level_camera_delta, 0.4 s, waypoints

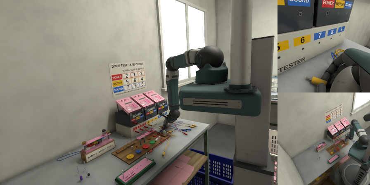R 149 531 1185, -50 84 20, 36 -1 93, 1, tips 18 34 106, 19 55 108, 6 44 70. Camera 527, -2 18 98, 99 10 0

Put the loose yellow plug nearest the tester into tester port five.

R500488500500500500499t502520488i504480486m500500495
